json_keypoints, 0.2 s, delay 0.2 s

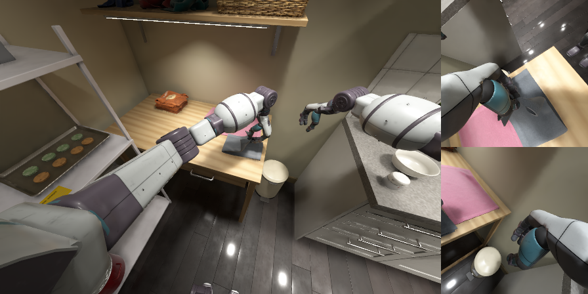R 868 -315 983, -1 0 -100, 95 30 -1, 37, tips 21 30 153, 30 87 155, 6 87 154. L 776 -34 912, 6 52 -85, 10 85 52, 0, tips 22 -48 152, 31 -69 153, 6 -68 153. Base. Head 12 48. Camera 152 16 1506, 66 14 -74, 21 -98 0
{"right": {"points": [868.8, -315.1, 1102.9, 840.6, -323.4, 983.1, 894.7, -306.5, 982.7], "thumb": [21.1, 29.7, 152.8], "index": [30.1, 87.0, 154.6], "middle": [6.2, 86.6, 154.2]}, "left": {"points": [769.4, -96.4, 1014.5, 777.1, -25.5, 917.5, 775.1, -42.8, 906.8], "thumb": [21.7, -47.7, 152.0], "index": [30.9, -68.6, 153.5], "middle": [5.8, -68.3, 152.8]}, "base": [0.0, 0.0, 0.000], "head": [0.209, 0.837]}

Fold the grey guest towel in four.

{"right": {"points": [870.7, -320.6, 1104.1, 842.6, -329.3, 984.4, 896.7, -311.8, 983.9], "thumb": [21.4, 29.9, 152.9], "index": [30.0, 87.1, 154.6], "middle": [6.2, 86.7, 154.2]}, "left": {"points": [763.1, -141.0, 960.9, 773.3, -59.8, 872.6, 771.3, -75.4, 860.3], "thumb": [24.8, -72.0, 141.8], "index": [29.0, -53.8, 147.6], "middle": [6.4, -62.5, 150.1]}, "base": [-0.2, 0.0, 0.000]}
